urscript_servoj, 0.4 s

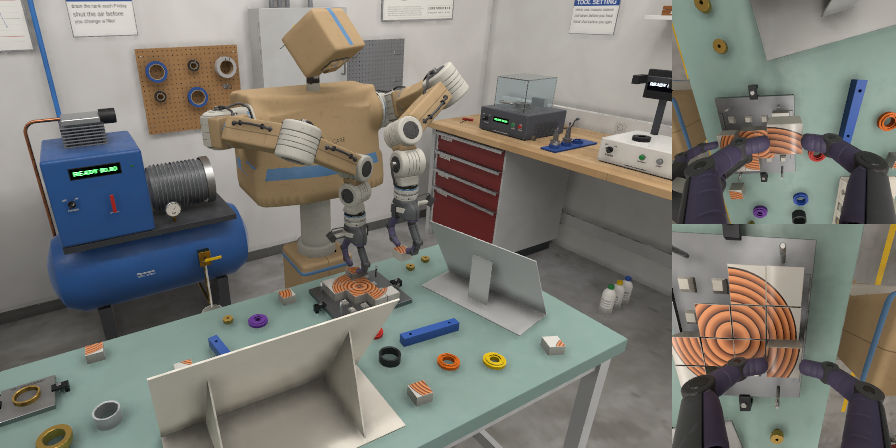R joints 96 -17 -117 97 -61 2 22, 258 0 53, 0 0 -100, -100 -2 0, 31, tips 0 -24 131, 0 23 131. L joints 114 -3 -122 90 -56 24 4, 385 70 157, 0 -1 -100, 100 2 0, 31, tips 0 26 130, 0 -22 131. Torso joints 609. Base. Camera 1271 -583 728, -81 42 -41, 47 89 -1
servoj([1.6683, -0.2901, -2.0388, 1.7015, -1.0707, 0.0262, 0.3840]) # right
rq_move(192) # right
set_thumb([0.000, -0.024, 0.131]) # right
set_index([0.000, 0.023, 0.131]) # right
servoj([1.9977, -0.0485, -2.1317, 1.5769, -0.9802, 0.4151, 0.0765]) # left
rq_move(192) # left
set_thumb([0.000, 0.026, 0.130]) # left
set_index([0.000, -0.022, 0.131]) # left
set_torso([0.609])
set_base([0.000, 0.000, 0.0000])

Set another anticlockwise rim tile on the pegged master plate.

servoj([1.5971, -0.2749, -2.0348, 1.6630, -1.1013, -0.0218, 0.3345]) # right
rq_move(222) # right
set_thumb([0.000, -0.017, 0.127]) # right
set_index([0.000, 0.011, 0.126]) # right
servoj([1.9961, -0.0487, -2.1324, 1.5765, -0.9794, 0.4137, 0.0763]) # left
rq_move(221) # left
set_thumb([0.000, 0.018, 0.126]) # left
set_index([0.000, -0.010, 0.126]) # left
set_torso([0.610])
